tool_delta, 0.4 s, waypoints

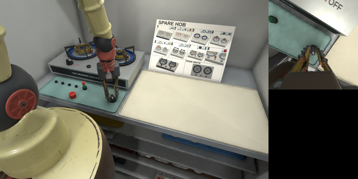R -116 532 570, 0 100 0, 98 0 21, 26. Base. Camera 1381, -1 66 75, 100 1 0

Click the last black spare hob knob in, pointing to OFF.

R500500504500500500474 B500500500
